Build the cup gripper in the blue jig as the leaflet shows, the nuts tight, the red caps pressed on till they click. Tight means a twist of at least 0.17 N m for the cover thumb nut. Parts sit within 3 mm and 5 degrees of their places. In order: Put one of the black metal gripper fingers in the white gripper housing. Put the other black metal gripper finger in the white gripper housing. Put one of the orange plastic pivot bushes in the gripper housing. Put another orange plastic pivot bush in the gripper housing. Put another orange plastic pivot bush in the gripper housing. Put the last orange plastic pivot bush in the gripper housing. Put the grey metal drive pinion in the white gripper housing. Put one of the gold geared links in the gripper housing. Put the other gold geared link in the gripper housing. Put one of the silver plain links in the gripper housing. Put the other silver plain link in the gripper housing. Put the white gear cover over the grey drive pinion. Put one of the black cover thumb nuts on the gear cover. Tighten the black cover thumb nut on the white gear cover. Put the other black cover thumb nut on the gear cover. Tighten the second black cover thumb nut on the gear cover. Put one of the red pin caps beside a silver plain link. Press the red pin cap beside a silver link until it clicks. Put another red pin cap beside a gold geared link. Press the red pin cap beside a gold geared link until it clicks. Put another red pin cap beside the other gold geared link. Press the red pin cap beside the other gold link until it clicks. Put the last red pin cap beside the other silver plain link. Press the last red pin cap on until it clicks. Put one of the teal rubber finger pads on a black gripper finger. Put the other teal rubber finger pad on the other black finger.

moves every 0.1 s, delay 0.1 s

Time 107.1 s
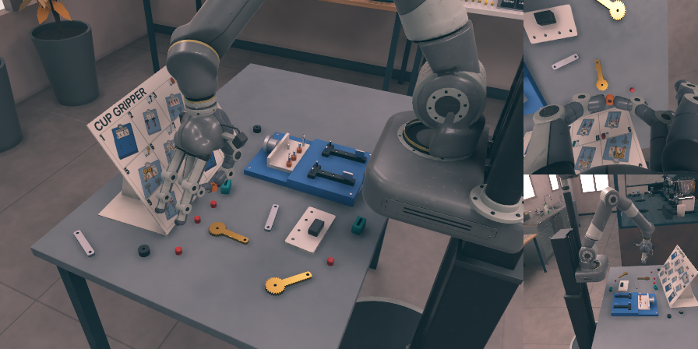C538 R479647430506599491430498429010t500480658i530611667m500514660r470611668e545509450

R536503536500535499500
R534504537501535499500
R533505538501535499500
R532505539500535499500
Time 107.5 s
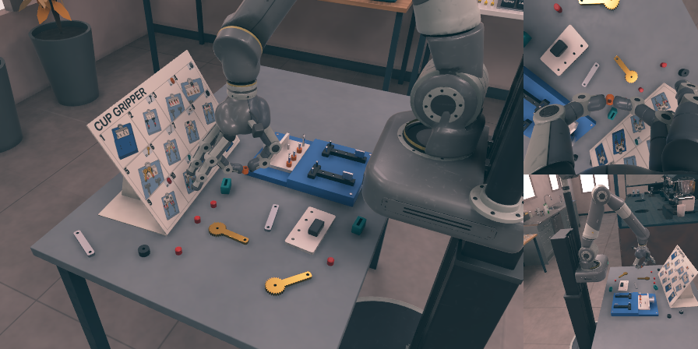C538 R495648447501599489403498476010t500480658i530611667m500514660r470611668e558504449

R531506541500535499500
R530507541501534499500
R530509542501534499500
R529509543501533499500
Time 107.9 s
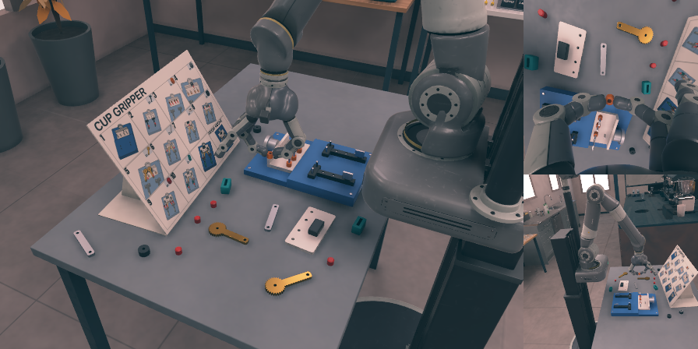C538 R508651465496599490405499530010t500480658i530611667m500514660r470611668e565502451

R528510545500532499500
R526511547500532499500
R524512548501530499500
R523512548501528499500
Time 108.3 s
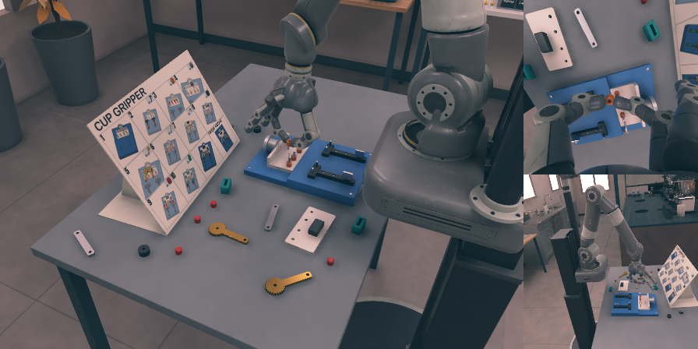C538 R520656485492599493432500573010t500480658i530611667m500514660r470611668e566503457

R520513547501523499500
R516513543501517499500
R512513537501511499500
R509512529
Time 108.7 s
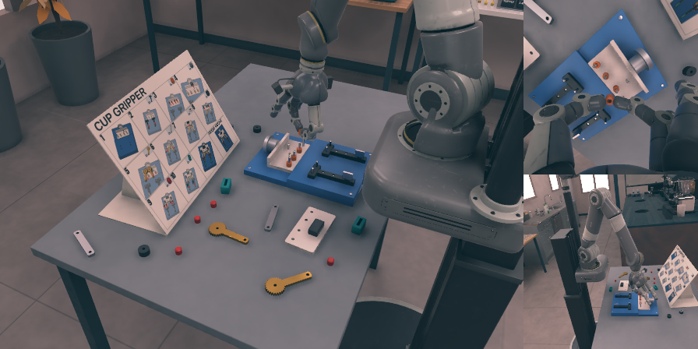C538 R529661506492600496462501593010t500480658i530611667m500514660r470611668e562507468

R506510519501501500500
R503509509
R501507502
hold
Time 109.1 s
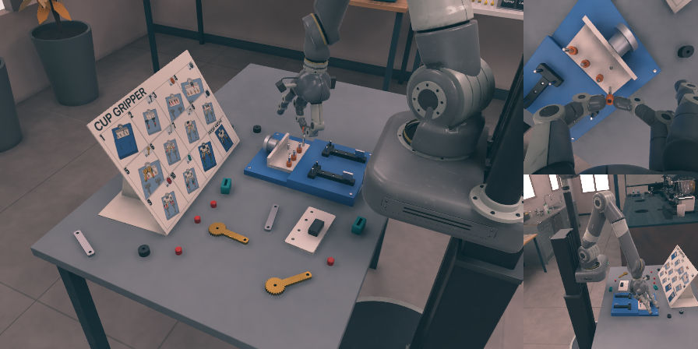C538 R532666515492600496467501594010t500480658i530611667m500514660r470611668e560511475

hold
hold
R499500499499500500500
R499501499497500500500
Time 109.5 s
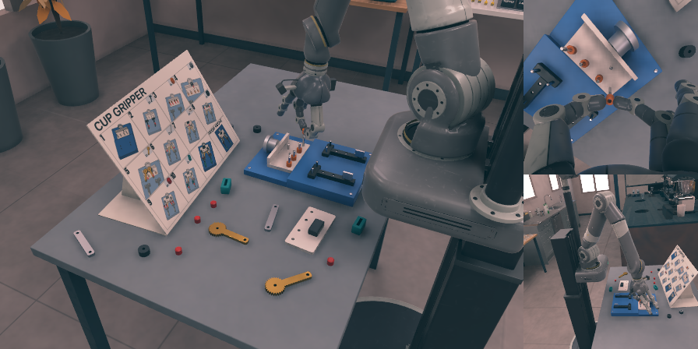C538 R532667515492600497466500594010t500480658i530611667m500514660r470611668e560511476

hold
R500502501
R500503500
R500505500
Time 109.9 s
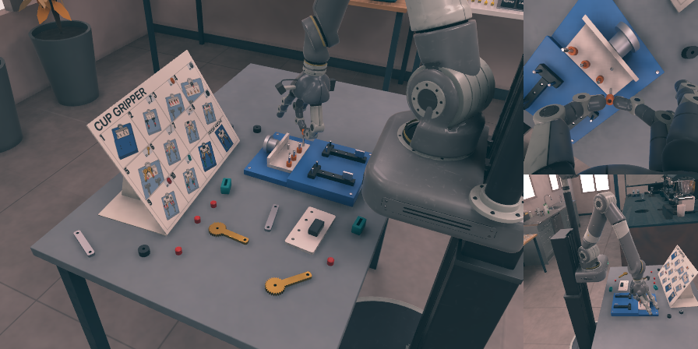C538 R531668515492599494466503594010t500480658i530611667m500514660r470611668e560512477

R500509500
R500513500t500502499m500497499
R500515500
R500514500
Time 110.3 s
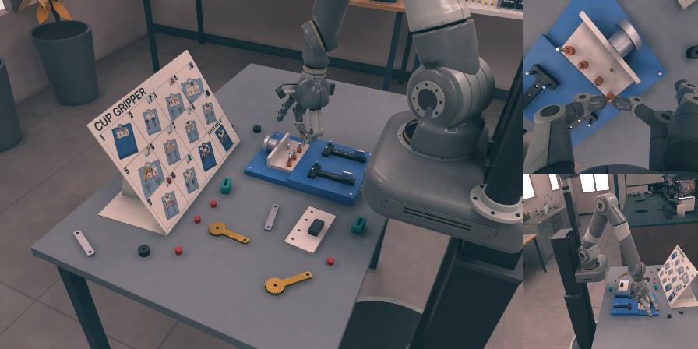C538 R531672515492599494467503594007t500482657i530611667m500513660r470611668e558515482

R500511499
R500507499
R500504499
hold
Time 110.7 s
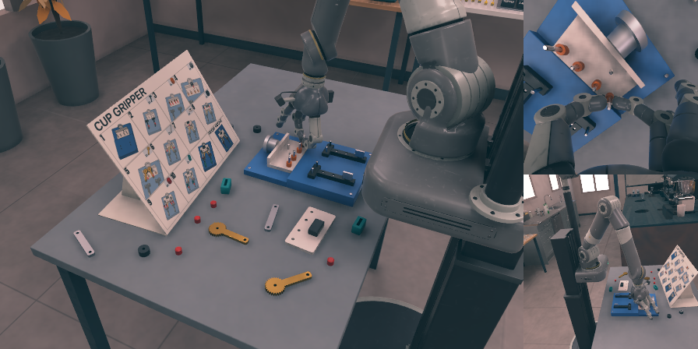C538 R531676515492599494466503594007t500482657i530611667m500512660r470611668e556517484

hold
Rt500501500
Rm500499500
Rt500499500m500501500
Rt500497500m500502500
Rt500496500m500504500
Rt500495500m500505500
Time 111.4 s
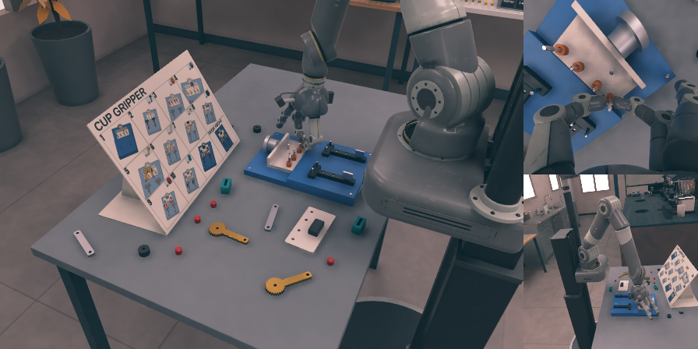C538 R531677514492599494466503594009t500481657i530611667m500514659r470611668e556517485

Rt500491501i500507495m500512501r500507495
Rt500493501i500510493r500510493
Rt500495500i500511492r500511492
Rt500498500i500507494r500507494
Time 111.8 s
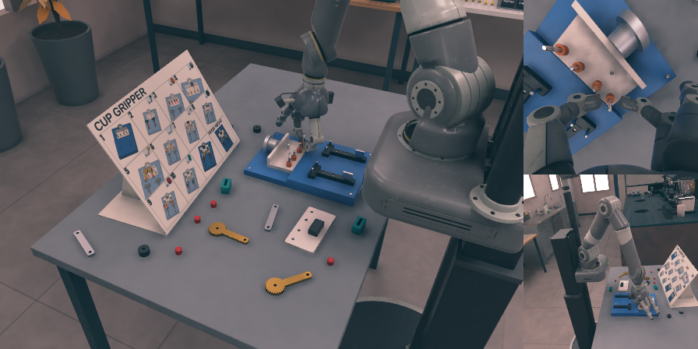C538 R531677514492599494466503594028t500473658i530618662m500525660r470618662e556517485

Ri500504497r500504496
Ri500502498
hold
Ri500501499r500501499
hold
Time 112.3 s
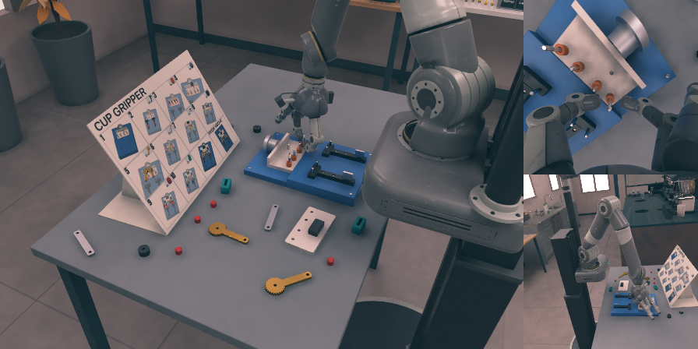C538 R531677514492599494466503594031t500472658i530624657m500526660r470624657e556517485

hold
R501499500
R501495500
R500489501
R501482505500501500500
R502476511500505500500
